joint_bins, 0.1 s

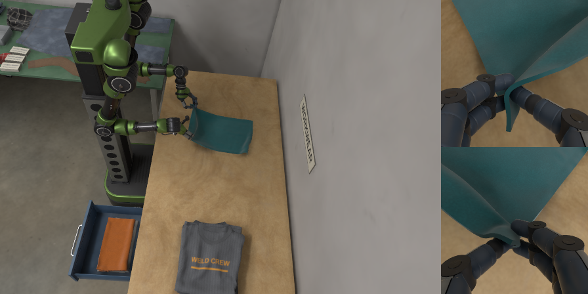R joints -1 -27 127 36 -93 41, 374 -134 896, 58 14 -80, 58 -76 29, 0, tips 0 -6 145, 12 5 148, -12 4 147. L joints -10 -24 125 36 -92 46, 384 88 897, 57 -19 -80, -64 -71 -29, 0, tips 0 3 141, 12 -8 145, -12 -6 144. Torso joints 683. Base. Camera 383 -1261 2432, 9 56 -82, 99 -1 10

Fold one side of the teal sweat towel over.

128 127 128 128 129 127 0 128 128 128 128 128 128 128 128 128 128 128 127 128 126 127 0 128 128 128 128 128 128 128 128 128 128 128 128 128
